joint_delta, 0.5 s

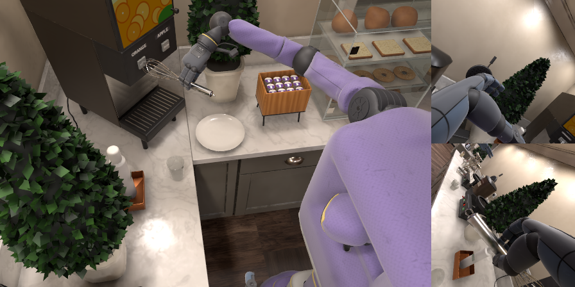R joints 18 73 8 77 111 -73 -68, 452 -558 1317, 39 8 -92, 59 74 32, 13, tips 17 25 105, 26 54 106, 7 54 106. L joints 31 28 -21 132 -140 53 -84, 453 82 1416, 19 -98 -11, -98 -18 -5, 83, tips 17 11 104, 26 -92 107, 7 -92 107. Torso joints 584. Camera 490 229 1996, -10 -62 -78, -99 15 1

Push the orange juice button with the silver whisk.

R511499491494499498498487t503528488i500479488m500488494 L500500500499500500500500
